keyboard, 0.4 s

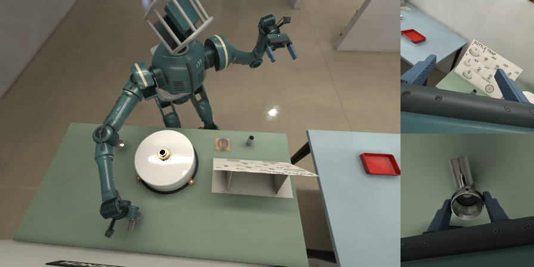R -351 920 82, 0 100 -1, -100 0 7, 58. L 370 577 713, 28 24 -93, -93 -16 -32, 110. Base. Camera 1736, -3 87 48, 100 3 0

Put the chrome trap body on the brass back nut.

R> d26 r47 w12 q18 x10
